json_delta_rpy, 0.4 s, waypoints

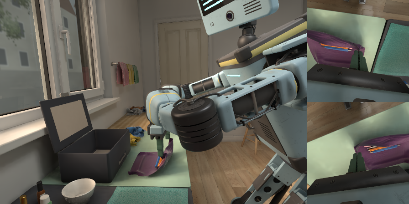R 449 -91 89, 0 0 -100, 10 100 0, 1. L 467 103 88, -1 0 -100, 10 99 0, 2. Base. Camera 390 794 389, 14 -98 -14, -99 -13 -5

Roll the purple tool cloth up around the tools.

{"right": {"position": {"x": 6.5, "y": 0.6, "z": 8.6}, "rotation": {"roll": 0.0, "pitch": 0.0, "yaw": 2.6}, "grip": 0.04}, "left": {"position": {"x": -0.2, "y": 2.6, "z": -1.7}, "rotation": {"roll": 0.0, "pitch": 0.0, "yaw": 2.1}, "grip": 0.00}}
